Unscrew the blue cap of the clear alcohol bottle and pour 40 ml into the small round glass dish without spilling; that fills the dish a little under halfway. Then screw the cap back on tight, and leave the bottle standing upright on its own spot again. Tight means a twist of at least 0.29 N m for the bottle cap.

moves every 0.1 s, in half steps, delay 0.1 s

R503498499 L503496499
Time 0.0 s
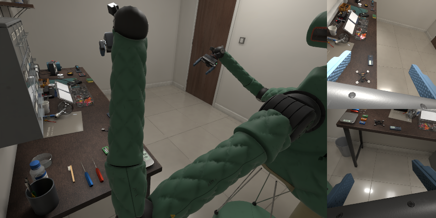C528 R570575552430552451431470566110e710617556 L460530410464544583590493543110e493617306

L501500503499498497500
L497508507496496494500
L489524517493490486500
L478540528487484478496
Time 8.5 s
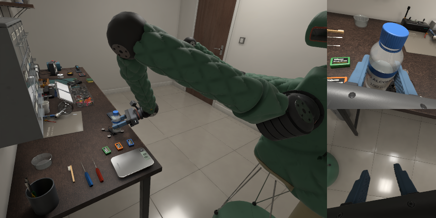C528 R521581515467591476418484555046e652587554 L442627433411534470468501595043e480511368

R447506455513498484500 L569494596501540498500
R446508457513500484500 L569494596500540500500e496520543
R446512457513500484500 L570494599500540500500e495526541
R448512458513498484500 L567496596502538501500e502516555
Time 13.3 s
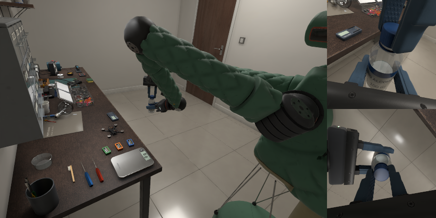C528 R488610490500600500400500491026e608570526 L483627492416534542545500589043e484512399

R504494500500386500500e490494492
R504498500498386499500 L503500499
R502492501500384500500e492488493
R504496500500384500500 Le498510506
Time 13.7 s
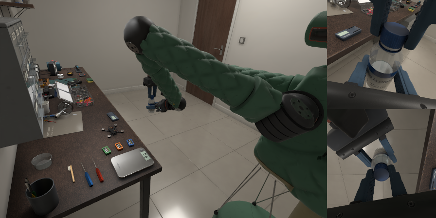C528 R488610490500600500446500416026e609568526 L483627492416535543546501589043e484512398

R504496500500384500500
R504492500500386500500
R504498500501388498500
R503496499501384498500
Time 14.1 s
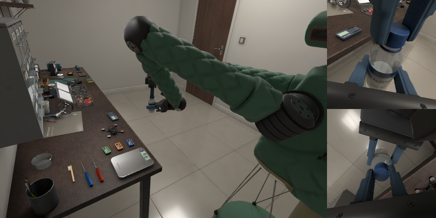C528 R488610490500600500515500401026e609566527 L484627492416534543546501589043e484512399

R503494499500386500500e488498491
R504494500500384500500
R504492500500386500500
R504492500500386500500e487502489
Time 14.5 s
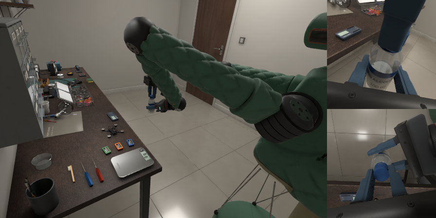C528 R488610490500600500582500443026e609566526 L483627492416534543546501589043e484513398

R504494500500388500500e488494491
R504492500500384500500
R504494500500384500500
R503492499500384500500
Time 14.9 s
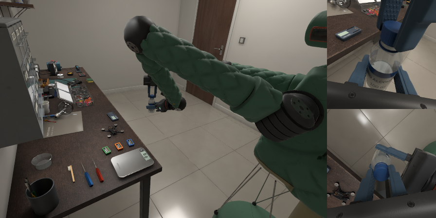C528 R488609490500600500598500520026e609564527 L484626492416534543546501589043e484512399

R502490501500384500500e488500491
R503490499500388500500e489496489
R504492500500388500500e491496490
R504492500500404500500
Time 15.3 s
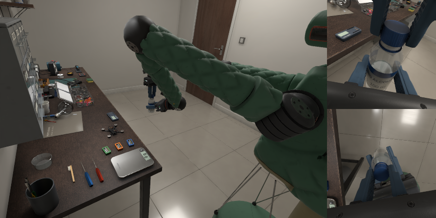C528 R488609490500600500553500585026e609564526 L483626492416534543546500589043e484512399

R503492499500424500500
R503496499500458500500
R503498499500484500500
hold
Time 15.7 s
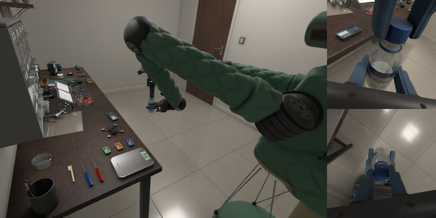C528 R488609490501600500511500599026e609563526 L483627492416535543546500589043e484512398

hold
R504486500
R503472499 L503496499
R503452499 L497496490500498500500
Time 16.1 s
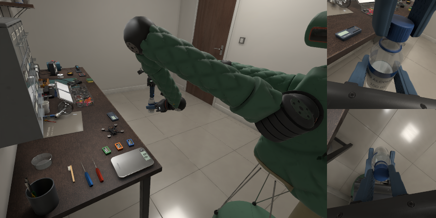C528 R488607490501600500510500599026e609563526 L483627492416535543546500589043e484512398

R503440497 L489496478498496499500
R504446500e490474487 L474496462494490500500
R503462499 L461496446492486499500e490500466
R503480499 L448496425489480496500e489498452
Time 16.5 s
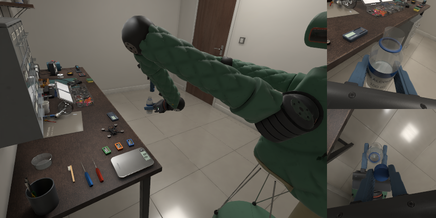C528 R488598490501600500510500599026e608558526 L479627487415536538541503591043e483512395

R503490499 L438494413487476495500e488494444
L431500404486474497500e487502435
L431498404486474497500e491502436
L431496402484474496500e493502437
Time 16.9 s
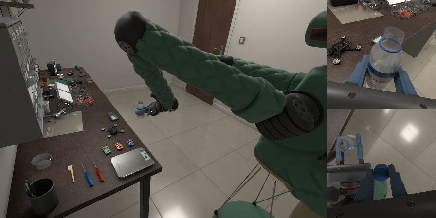C528 R488596490501600500510500599026e609555526 L466627469411541521527510596043e481510381

L433494402484474496500e494502439
L432494400484474496500e495504442
L432494400484474496500e496506445
L433494402486474497500e498506450
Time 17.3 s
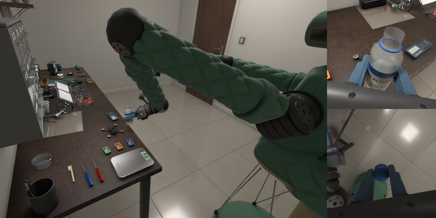C528 R488596490501600500510500599026e609555526 L452627449411545500510519598043e481509366

L431494402486474497500e500508452
L432494400484472496500e498508456
L435492403484474496500e499508465
L435492403486474497500e499510470
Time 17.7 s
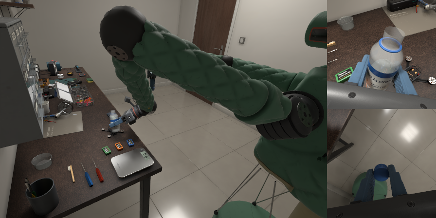C528 R488596490501600500510500599026e609556526 L437627428414547479493529595043e481509353

L435492403486474497500e498514471
L432492400484474498500e498512478
L433492398484474498500e497512481
L434492401484474496500e496512488
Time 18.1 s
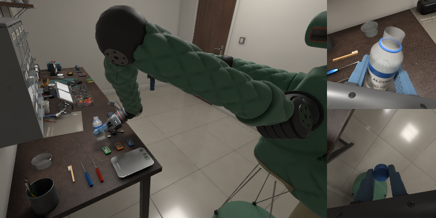C528 R488596490501600500510500599026e609556526 L423627408421546459477539589043e482510343

L435490403484474496500e494514493
L435494403483476493500e492518499
L435496403481478493500e490522504
L436504408479482487500e486526514
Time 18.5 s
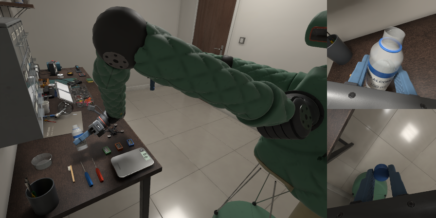C528 R488596490501600500510500599026e609555526 L410626388432544441465550579043e483510338

L436512412475486481500
L440516423473492476500
L447522432474496474500
L458518449477500478500
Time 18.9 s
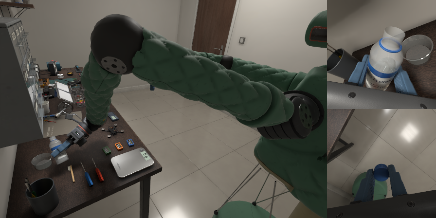C528 R488596490501600500510500599026e609555526 L396630371444541428467568565043e481514339

L468514461481500482500
L479508472488500487500
L488504482493500491500
L497498492
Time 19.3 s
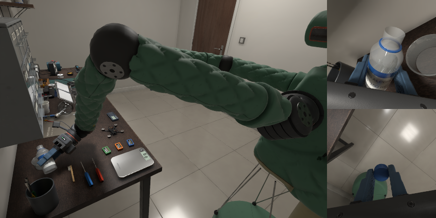C528 R488596490501600500510500599026e609555526 L390634363449539423475579557043e479518343

hold
hold
hold
R503496499
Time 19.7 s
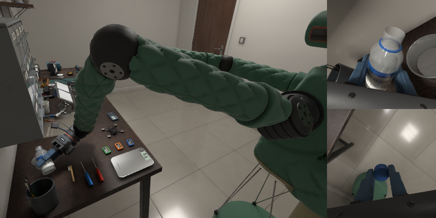C528 R488596490501600500510500599026e609555526 L389634363450539423476579556043e479518343

hold
hold
L504492500
hold
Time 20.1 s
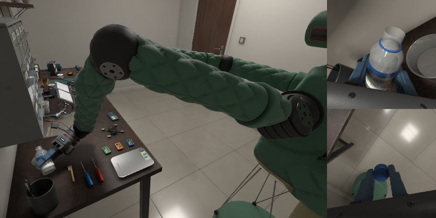C528 R488596490501600500510500599026e609555526 L389634363450539423476579556043e479518343

hold
hold
L503496497493502495500
L507496494489502489500
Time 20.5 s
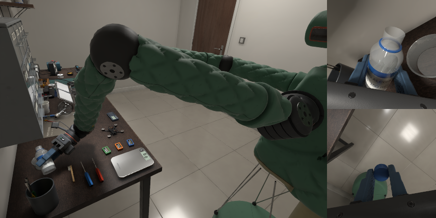C528 R488596490501600500510500599026e609555526 L390634363450539423476579556043e479518343

L510498491483500483500
L511500489481500477500
L510502491477500476500
L510500491477500476500
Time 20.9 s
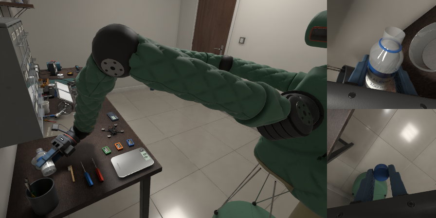C528 R488596490501600500510500599026e609555526 L391635361454536419489588546043e478518347

L509498495475500475500
L506498496477500476500
L503494497480500479500
L503490497484500481500
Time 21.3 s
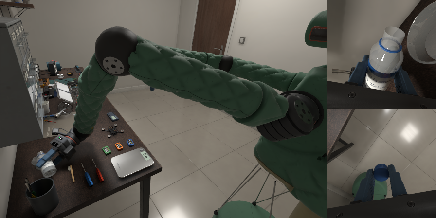C528 R488596490501600500510500599026e609555526 L392636360460530413505595530043e477519355

L503488497486500486500
L503488497489500489500
L503490499491500490500
L502490501492500493500
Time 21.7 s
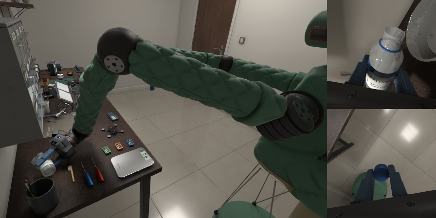C528 R488596490501600500510500599026e609555526 L392635360463526411514597522043e476520360

L504492501494500493500
L503492499494500493500
L503490499494500493500
L503490499495500496500
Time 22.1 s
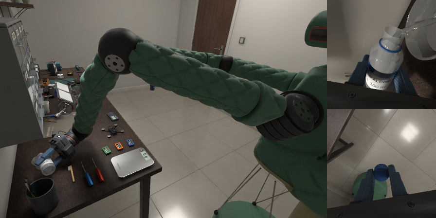C528 R488596490501600500510500599026e609555526 L392634360464523410520597517043e476520362

L503490499495500496500
L503492499495500496500
L503492499
L503492499497500497500
